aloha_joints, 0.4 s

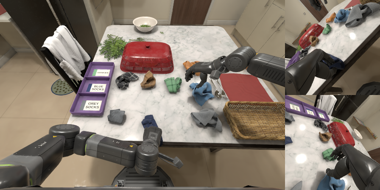R joints 89 62 -99 101 88 -42 -1, 502 -254 179, 0 1 -100, 77 64 1, 44, tips 15 18 124, 21 76 125, 4 77 125, -12 77 122, -27 79 109. L joints 40 14 -98 118 -6 -94 85, 267 -62 24, 10 -2 -99, -96 27 -10, 4, tips 16 -39 123, 21 -57 125, 4 -59 124, -13 -55 122, -28 -57 109. Torso joints 320. Base. Head 0 52. Camera 77 -2 643, 60 0 -80, 0 -100 0
[0.704, 0.240, -1.714, 2.064, -0.108, -1.647, 1.475, 0.05, 0.016, -0.039, 0.123, 0.021, -0.057, 0.125, 0.004, -0.059, 0.124, -0.013, -0.055, 0.122, -0.028, -0.057, 0.109, 1.556, 1.084, -1.729, 1.760, 1.530, -0.736, -0.019, 0.45, 0.015, 0.018, 0.124, 0.021, 0.076, 0.125, 0.004, 0.077, 0.125, -0.012, 0.077, 0.122, -0.027, 0.079, 0.109, 0.320, 0.000, 0.000, 0.000, 0.001, 0.906]

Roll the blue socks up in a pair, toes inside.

[0.705, 0.243, -1.708, 2.072, -0.105, -1.646, 1.474, 0.00, 0.019, -0.066, 0.110, 0.020, -0.039, 0.117, 0.004, -0.051, 0.121, -0.013, -0.053, 0.122, -0.028, -0.054, 0.109, 1.556, 1.084, -1.729, 1.760, 1.530, -0.736, -0.019, 0.45, 0.015, 0.018, 0.124, 0.021, 0.076, 0.125, 0.004, 0.077, 0.125, -0.012, 0.076, 0.122, -0.027, 0.078, 0.109, 0.320, 0.000, 0.000, 0.000, -0.001, 0.904]
